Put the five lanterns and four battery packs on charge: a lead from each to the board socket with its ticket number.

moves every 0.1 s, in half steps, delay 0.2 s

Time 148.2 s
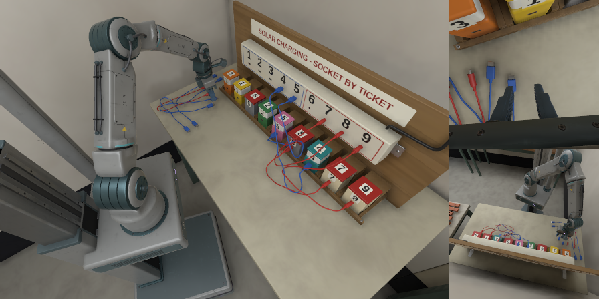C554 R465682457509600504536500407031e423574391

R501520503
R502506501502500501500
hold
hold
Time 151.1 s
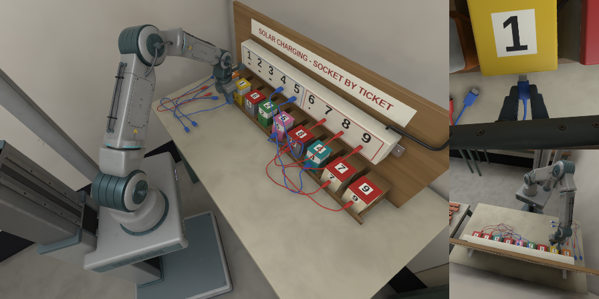C554 R487688455508600506554501416016e438580393

hold
hold
R507500504
R512500507
R515500507
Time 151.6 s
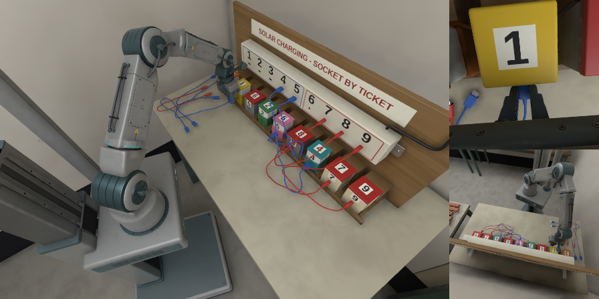C554 R488688456508600506554501416016e440581394

R515498507
R515500510
R515500510
R517500511
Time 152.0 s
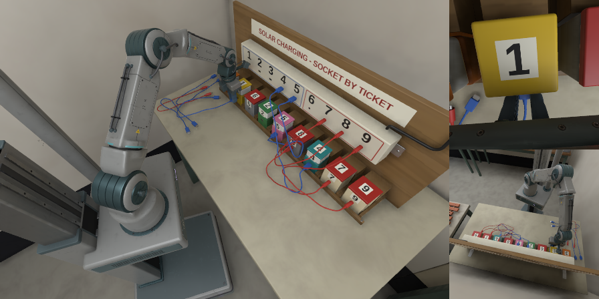C554 R491688458507600506554501416016e442583395

R517500511
R514500509
hold
hold
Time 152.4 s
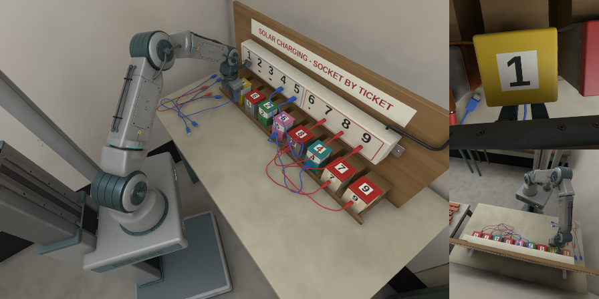C554 R493688459507600505554500416016e443585395

hold
hold
hold
R504500505
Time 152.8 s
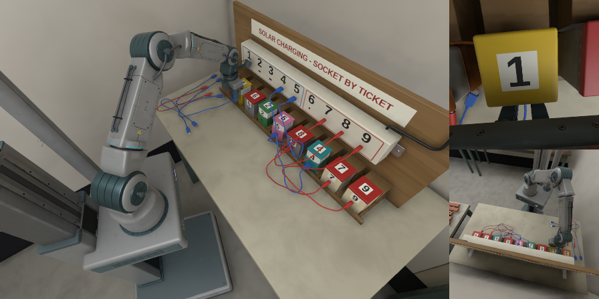C554 R493688459506600504555500416016e443585396

R499500502
hold
R502498501501500498511
hold
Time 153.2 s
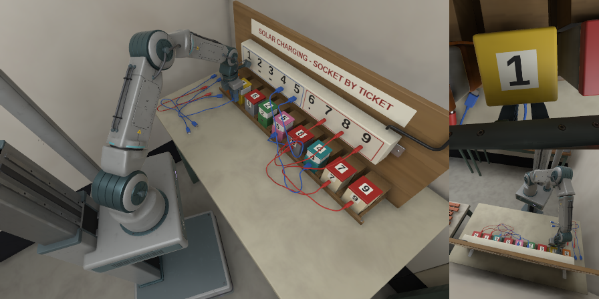C554 R493688459507600505554501416016e443584395

hold
R497500501
R496498500
R495482497
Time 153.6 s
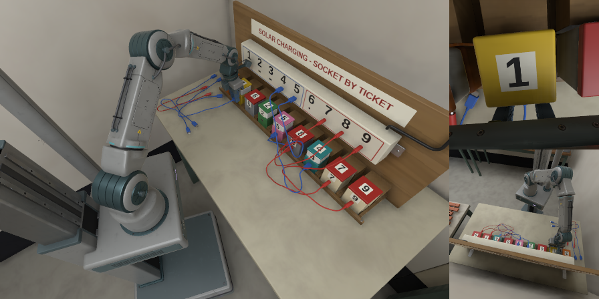C554 R493688459508600506554500416027e443584395

R489466495
R464458489500506500500e464468486
R439464492500518500504
R429486531500542500500
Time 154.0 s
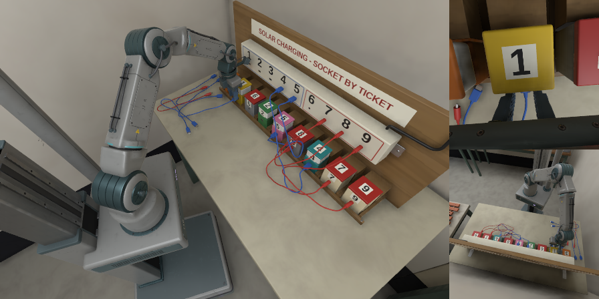C554 R491683458508600506554501416027e441582394

R434514574500566500500
R439534594499572502500
R446536586500564500500
R470536552500542500500
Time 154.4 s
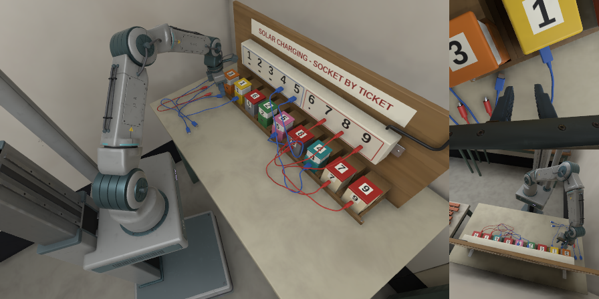C554 R476682468509600503521501402031e430583397

R491538522500518500500
R504524505502506501500
R502508501
hold
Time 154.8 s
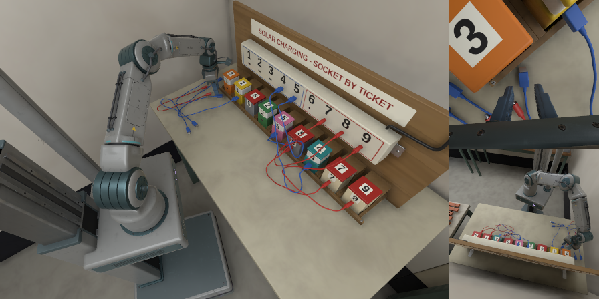C554 R470689478509600500496500400031e426597406

hold
R504512498
R506526499
R506534499500498500500
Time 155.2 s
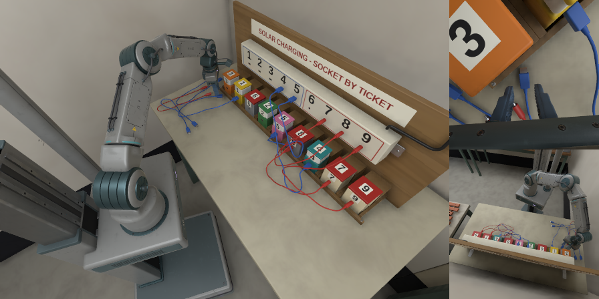C554 R471690478509600501495501400031e426597406

R506530499
R504520498
R501512498500500500469
hold
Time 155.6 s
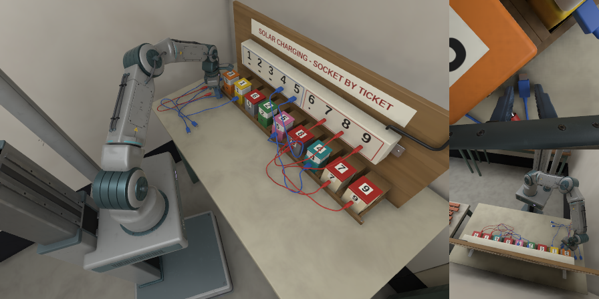C554 R472697477509600501496501400031e427600408

hold
hold
R500496500
R497482501
R493462496500498500500
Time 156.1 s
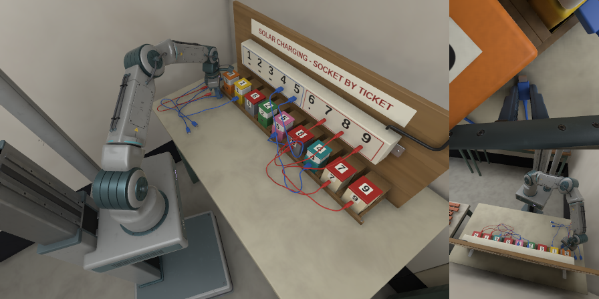C554 R472698477509600501496501400016e428601408

R484438473500490500500
R484418454500480500500
R514408455500470500500
R552410467498462499500
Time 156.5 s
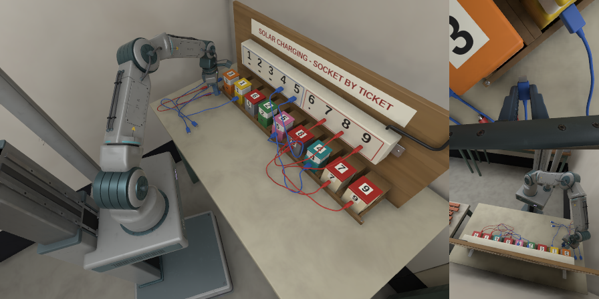C554 R470688474509600501501501400016e426595405

R576414477497460501500e541464469
R582414483499460502500
R583414484500460500500
R582418486500462500500
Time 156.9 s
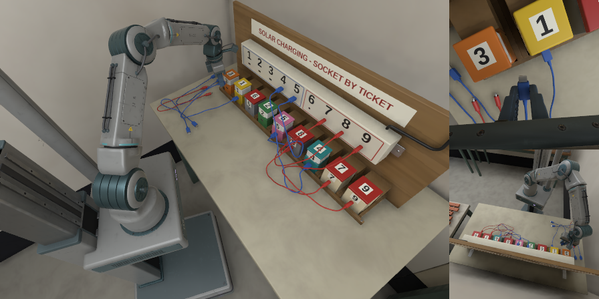C554 R481669467508600503528501404016e430581396

R574432492500468500500
R566450501500476500500
R549476509500488500500
R534494514500496500500
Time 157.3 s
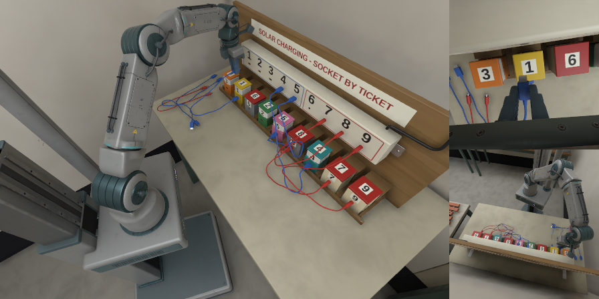C554 R497653465508600505552501415016e441579391

R516502512
R507502507
hold
hold
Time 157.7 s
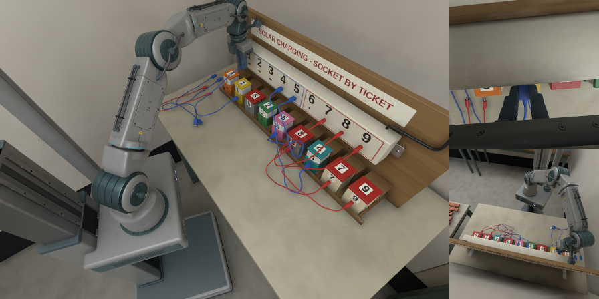C554 R504651467507600505555500417016e447584393

hold
hold
hold
R498500499
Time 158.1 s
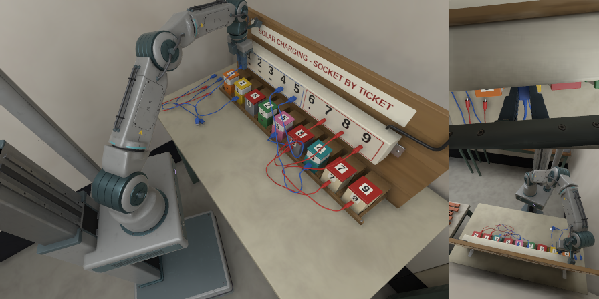C554 R504652467507600505555501417016e448584393

hold
hold
hold
hold
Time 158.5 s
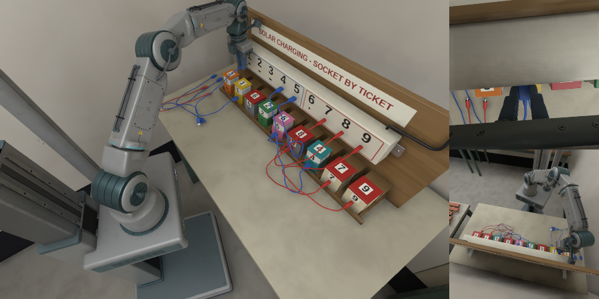C554 R503652467507600506555501417016e447584393

hold
hold
hold
hold
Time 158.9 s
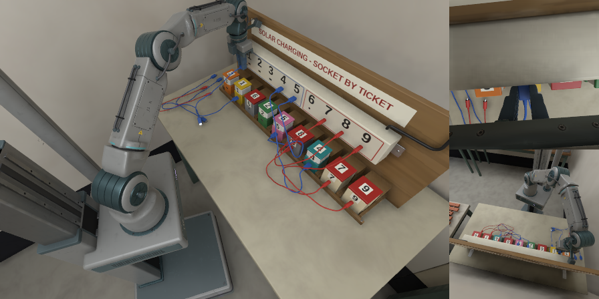C554 R503652467507600505555501417016e447584393

hold
hold
hold
hold
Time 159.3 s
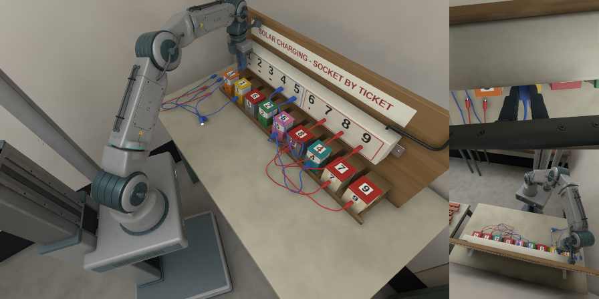C554 R503652467507600505555501417016e447584393

hold
hold
hold
R506498502
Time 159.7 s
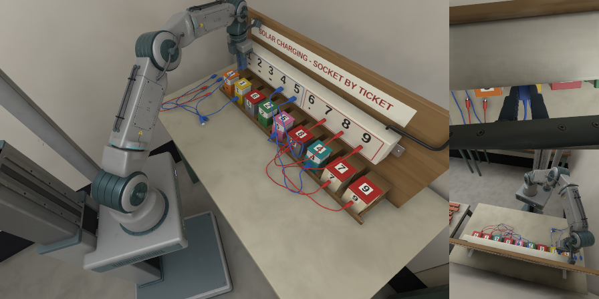C554 R503652467507600505555501417016e447584393

R511500505
R513500506
R515502507
R514498509
R515500510
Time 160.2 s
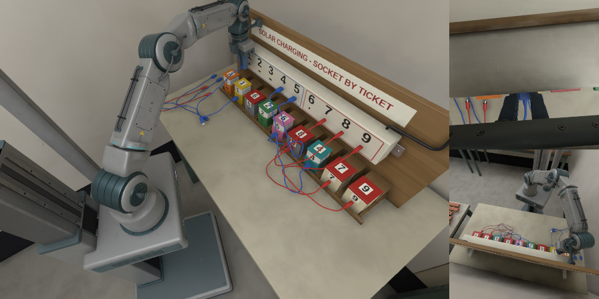C554 R505652468507600505555500417016e449586394

R517500511
R520500513
hold
hold
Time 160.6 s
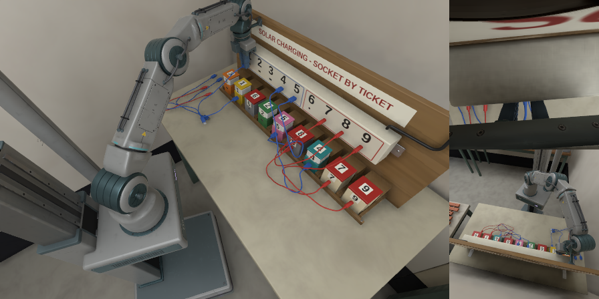C554 R506652469506600504555500417016e452590395

hold
hold
hold
hold
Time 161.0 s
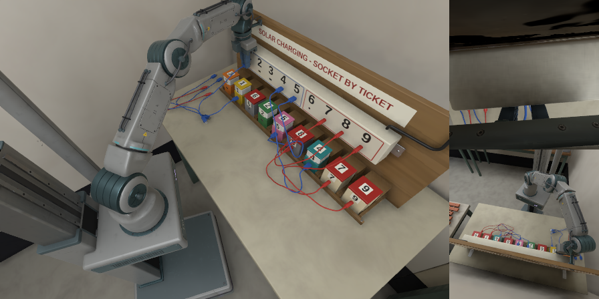C554 R507652469506600504555500417016e453592396

hold
R505500503
R498500499
R497498498502500497500
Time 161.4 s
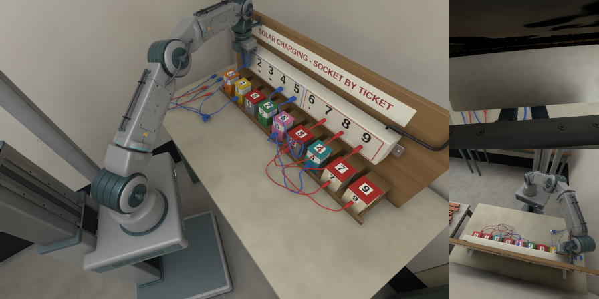C554 R507652470506600504555500417016e453592396

R498498499501500498511
hold
R498498499
hold
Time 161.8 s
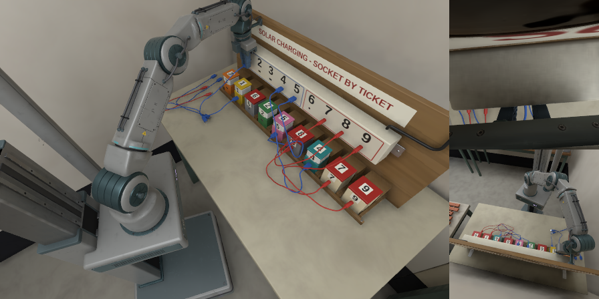C554 R507652470508600506555501417027e451589395

R498498499
R497484498
R490468494
R467460477500502500500
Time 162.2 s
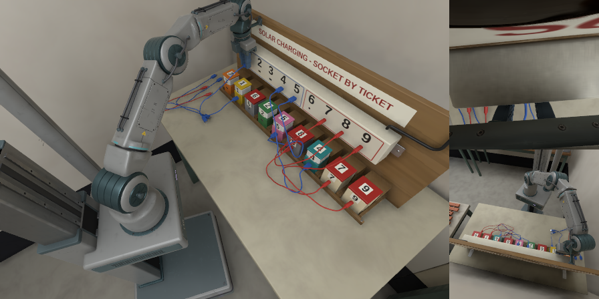C554 R507651469508600506555501417027e451588395

R439464462500510500500
R411492453500528500500
R395528453500548500504e406434469
R388548453499558502500
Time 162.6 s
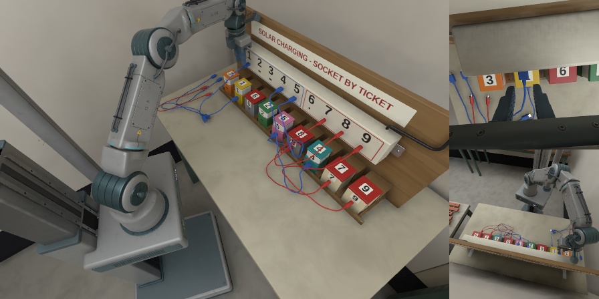C554 R500644465508600506553501415027e444579390

R385550454499562502500
R386550452498562499500
R388550453498562499500
R395546457499558502500
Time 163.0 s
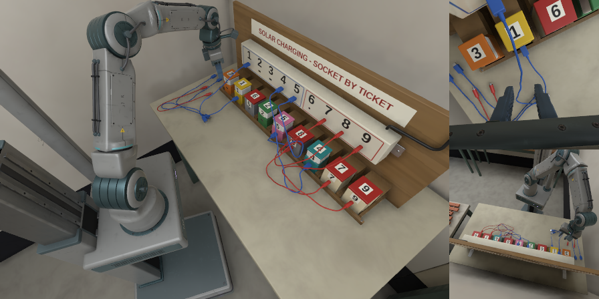C554 R476652456509600503516501401031e425567384

R407542460499552502500
R433530472500538500500
R456518484500524500500
R481508493
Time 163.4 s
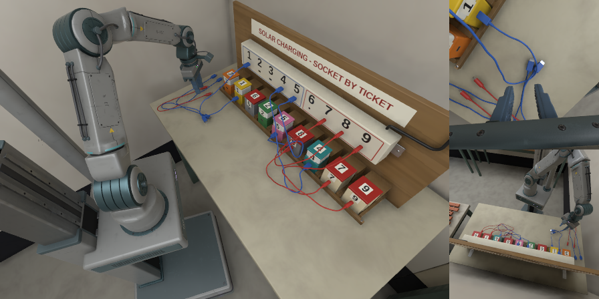C554 R454662447509600499474501404031e411563380

hold
hold
R500500500500500500500
hold
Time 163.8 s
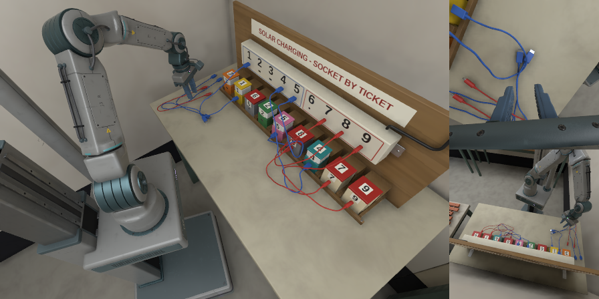C554 R448665445508600498463501407031e408562378

R501502498500502500494
R506508494501508503500
R513520487501518506500
R523540474505534508500e511506509
R532556461507548511500e519508512
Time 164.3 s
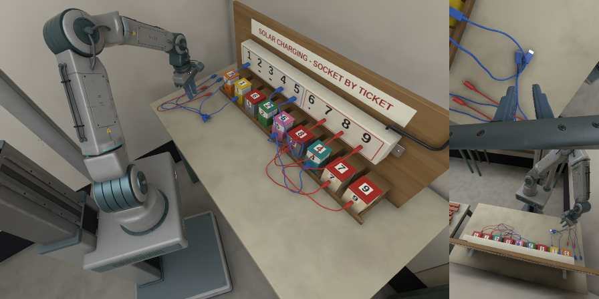C554 R449666444507600498459501409025e408562379

R539566454510558514500
R542570453511560512500
R535572460511550509500
R524568470507538507500
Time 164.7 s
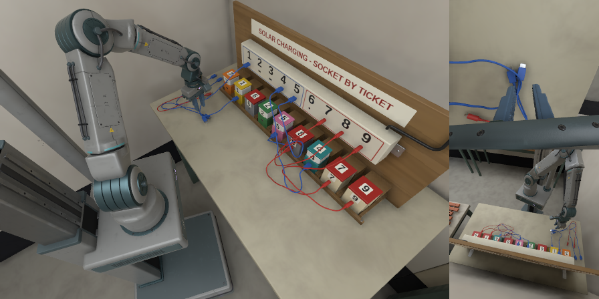C554 R456679436499600503429501429025e412564381

R514560481505522503500
R506554490
R499540502
R494528510
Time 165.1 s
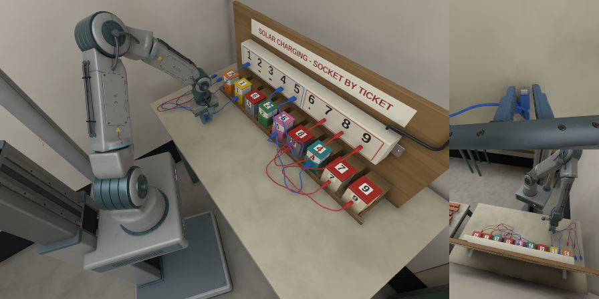C554 R461693430496600508414501448025e420568385

R488514519
R486504522
R486500522
R486498522
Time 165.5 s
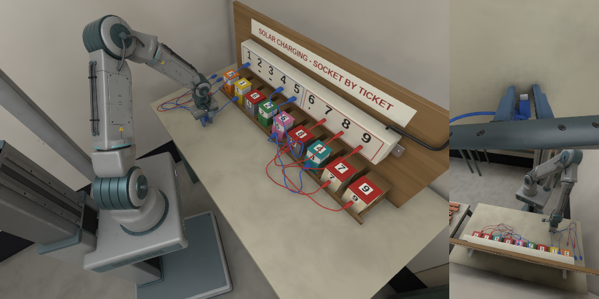C554 R459698433496600508415501448025e421571389

R487498520
R488500519
R493500512
R496500507
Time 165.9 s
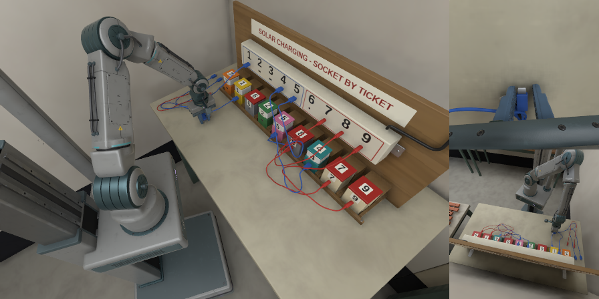C554 R456698437496600508415501448025e418573391

hold
hold
hold
hold
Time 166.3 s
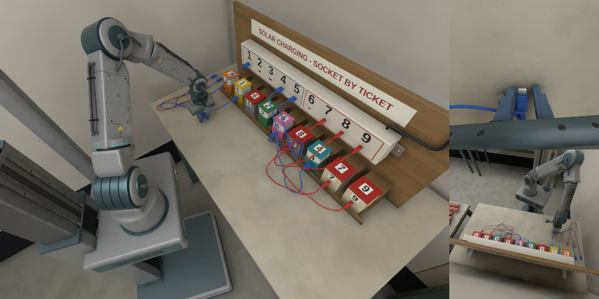C554 R456698439496600508415501448025e418574391

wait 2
R501500503
R502500504500500500475
R502500504
hold
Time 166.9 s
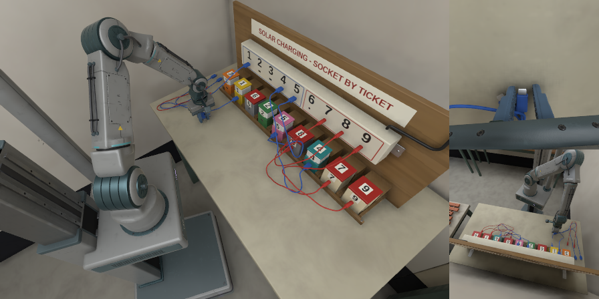C554 R456698439496600508415501448025e418574391

R500498500
R501498498
R510498488
R522496473
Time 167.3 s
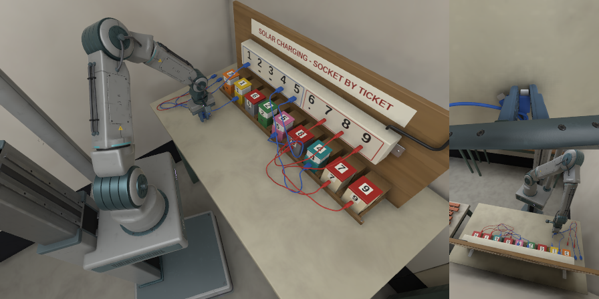C554 R456698439496600508415501448016e418574392

R532494461
R537492452
R541494446e525484483
R543494442
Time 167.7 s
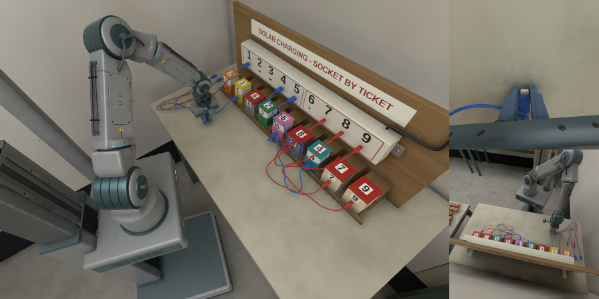C554 R461697433496600508415501448016e421572390

R543498440
R542500437
R544500433
R546498434
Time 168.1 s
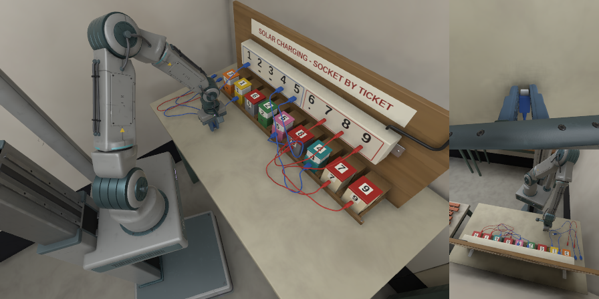C554 R470696420496600508415501448016e427568385

R546500434
R541502438
R522502464
R504504493
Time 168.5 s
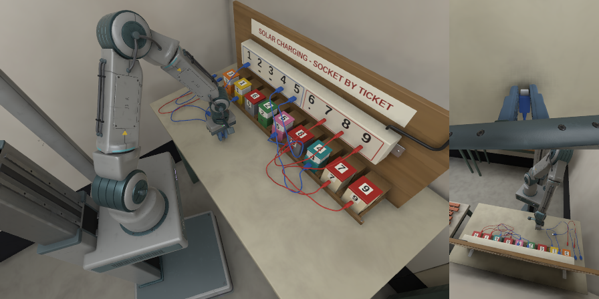C554 R478696408496600508415501448016e436565380

R490508515
R484508525
R486504519
R492502509
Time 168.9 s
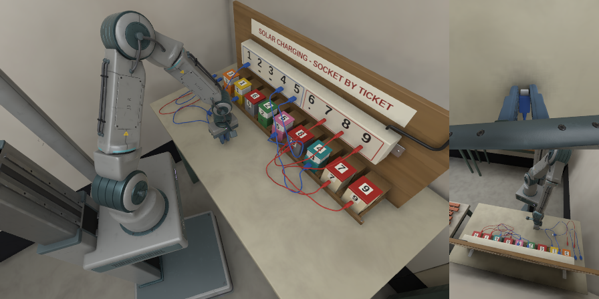C554 R480698405496600508415501448016e438566379

hold
hold
hold
R501498498500500500511
hold
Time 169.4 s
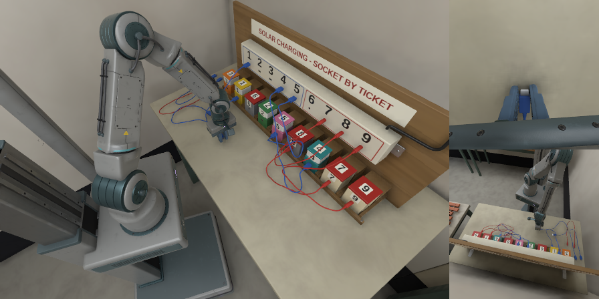C554 R479698407496600508415501448016e437566381

R500500500
hold
R497500505497500498500
R493500512492500495500
